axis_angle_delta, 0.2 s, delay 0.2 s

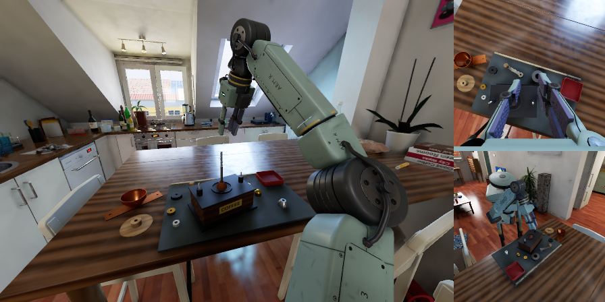R 736 132 259, 34 29 -90, 71 -71 3, 33. Base. Head 13 19. Camera 247 21 353, 92 21 -32, 22 -97 0

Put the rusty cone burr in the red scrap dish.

position: -7.5 0.3 -2.0; rotation: -0.23 0.07 0.97 19.2
base: 0.0 0.0 0.0
